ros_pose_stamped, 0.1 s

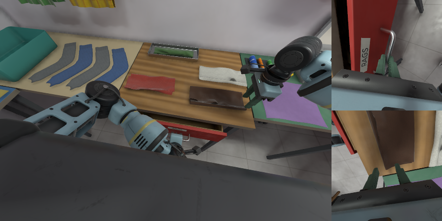R 529 -283 849, -1 -1 -100, 100 -3 -1, 46. L 362 -7 688, 61 0 -80, -80 1 -61, 10. Base. Head 10 60. Camera 198 12 1240, 49 9 -87, 17 -98 0
right_pose: {position: {x: 0.5288, y: -0.2826, z: 0.8485}, orientation: {x: -0.718, y: -0.696, z: 0.005, w: 0.000}}
right_gripper: {position: 0.0459}
left_pose: {position: {x: 0.3616, y: -0.0067, z: 0.6875}, orientation: {x: -0.668, y: 0.672, z: -0.224, w: 0.228}}
left_gripper: {position: 0.0097}
base: {forward: 0.0000, left: 0.0000, turn_left: 0.000}
head: {pan: 0.174, tilt: 1.047}

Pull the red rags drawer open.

right_pose: {position: {x: 0.5283, y: -0.2827, z: 0.8489}, orientation: {x: -0.718, y: -0.696, z: 0.005, w: 0.000}}
left_pose: {position: {x: 0.3350, y: -0.0075, z: 0.6860}, orientation: {x: -0.671, y: 0.683, z: -0.202, w: 0.207}}
left_gripper: {position: 0.0000}
base: {forward: 0.0002, left: -0.0002, turn_left: 0.000}
